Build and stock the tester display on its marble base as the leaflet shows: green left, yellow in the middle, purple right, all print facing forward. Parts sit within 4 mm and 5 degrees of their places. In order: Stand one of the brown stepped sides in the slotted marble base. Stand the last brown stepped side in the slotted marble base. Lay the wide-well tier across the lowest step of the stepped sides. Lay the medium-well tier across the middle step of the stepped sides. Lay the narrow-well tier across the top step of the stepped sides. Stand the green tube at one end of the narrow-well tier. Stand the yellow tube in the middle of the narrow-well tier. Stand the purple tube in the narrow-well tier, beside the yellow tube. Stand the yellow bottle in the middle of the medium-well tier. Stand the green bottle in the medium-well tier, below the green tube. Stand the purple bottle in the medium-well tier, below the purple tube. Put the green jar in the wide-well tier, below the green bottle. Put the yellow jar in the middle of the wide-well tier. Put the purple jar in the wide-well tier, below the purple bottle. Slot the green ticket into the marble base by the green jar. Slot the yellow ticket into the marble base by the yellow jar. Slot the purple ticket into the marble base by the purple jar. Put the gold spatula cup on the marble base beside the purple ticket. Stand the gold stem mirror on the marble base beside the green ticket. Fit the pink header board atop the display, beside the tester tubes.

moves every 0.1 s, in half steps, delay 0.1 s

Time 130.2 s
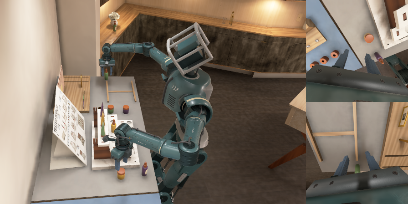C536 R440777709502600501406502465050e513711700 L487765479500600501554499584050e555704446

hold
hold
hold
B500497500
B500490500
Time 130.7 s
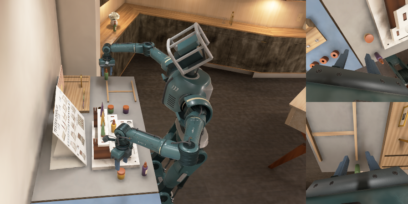C536 R440777709501600501406501465050e513711700 L487765479500600501554499584050e555704446

B500482500
B500476500
B500471499
B500468499
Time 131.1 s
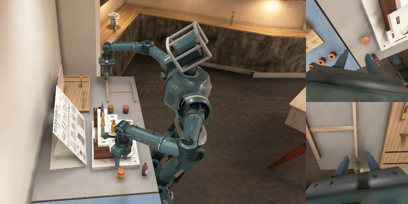C536 R439777715501600501406501465050e512711706 L486765485500600501554499584050e554704452

B500466500
B500466500
B500468500
B500473500
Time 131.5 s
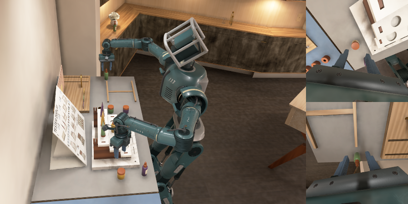C536 R437777730501600501406501465050e510711721 L484765499500600501554499584050e551704466

B500478500
B500483500
B500490500
hold
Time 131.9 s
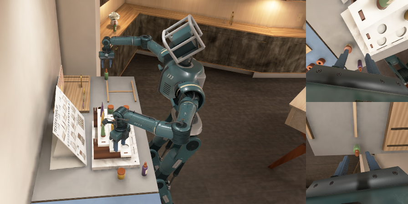C536 R436777740501600501406501465050e509711730 L482765509500600501554499584050e550704476

hold
hold
hold
hold
